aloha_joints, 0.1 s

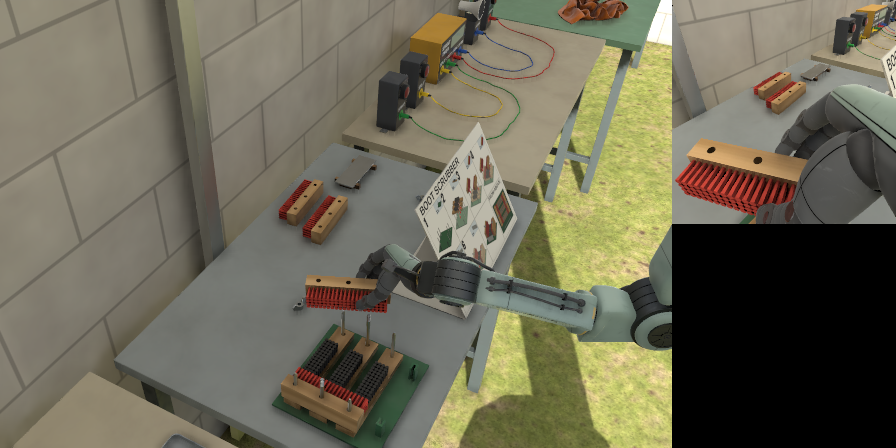R joints -26 -2 106 -43 -74 105, 601 105 1025, 56 21 -80, 41 -91 5, 50, tips 19 22 149, 27 91 150, 5 91 150, -17 91 145. Torso joints 834. Base. Camera 199 940 1942, 38 -68 -63, -87 -50 1
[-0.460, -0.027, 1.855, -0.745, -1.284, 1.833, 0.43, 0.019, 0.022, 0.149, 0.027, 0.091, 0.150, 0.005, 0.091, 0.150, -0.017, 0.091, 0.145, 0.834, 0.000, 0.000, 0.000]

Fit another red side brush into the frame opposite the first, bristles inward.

[-0.545, -0.011, 1.798, -0.848, -1.459, 2.083, 0.30, 0.020, 0.052, 0.142, 0.027, 0.074, 0.147, 0.006, 0.081, 0.148, -0.016, 0.087, 0.145, 0.834, 0.000, 0.000, 0.000]
